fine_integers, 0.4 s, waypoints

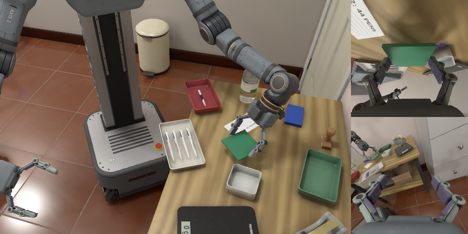R 570 -317 716, 55 78 -28, 68 -62 -40, 106. L 575 269 674, 6 -51 -86, 99 12 0, 93. Camera 1108 -155 1435, -67 25 -70, 36 93 -1
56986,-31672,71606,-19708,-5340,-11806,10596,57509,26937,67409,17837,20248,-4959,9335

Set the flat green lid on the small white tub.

57021,-31676,71578,-19711,-5341,-11814,10597,64287,23899,69232,13032,23025,-3713,8784
